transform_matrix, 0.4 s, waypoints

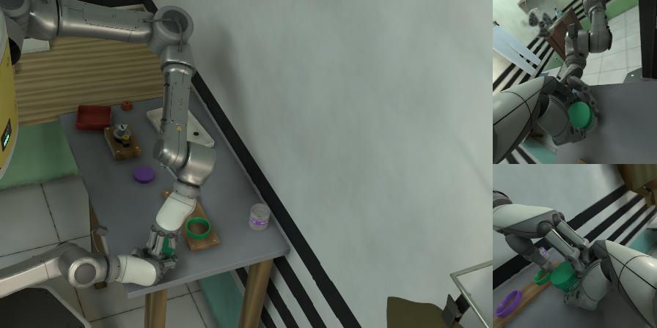R 474 -69 824, 45 77 -45, 87 -50 0, 29, tips 13 17 134, 17 76 135, 7 49 68, -11 47 60. L 475 -66 858, 1 0 -100, 49 87 0, 47, tips 13 -18 134, 26 -82 135, 5 -79 135, -11 -47 60. Camera 454 -1177 2162, 12 73 -67, 99 -6 12
right matrix: 0.226 0.867 0.445 0.474 0.392 -0.499 0.773 -0.069 0.892 0.000 -0.452 0.824; gripper: 0.029; thumb: 0.013 0.017 0.134; index: 0.017 0.076 0.135; middle: 0.007 0.049 0.068; ring: -0.011 0.047 0.060
left matrix: -0.869 0.494 0.013 0.475 0.494 0.869 -0.002 -0.066 -0.013 0.004 -1.000 0.858; gripper: 0.047; thumb: 0.013 -0.018 0.134; index: 0.026 -0.082 0.135; middle: 0.005 -0.079 0.135; ring: -0.011 -0.047 0.060

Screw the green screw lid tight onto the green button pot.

right matrix: 0.225 0.867 0.444 0.474 0.394 -0.498 0.772 -0.071 0.891 0.001 -0.454 0.823; gripper: 0.014; thumb: 0.016 0.062 0.120; index: 0.023 0.033 0.117; middle: 0.007 0.048 0.068; ring: -0.012 0.047 0.060
left matrix: -0.246 0.969 -0.005 0.473 0.969 0.246 0.000 -0.064 0.001 -0.004 -1.000 0.856; gripper: 0.032; thumb: 0.015 -0.059 0.121; index: 0.023 -0.056 0.129; middle: 0.006 -0.058 0.128
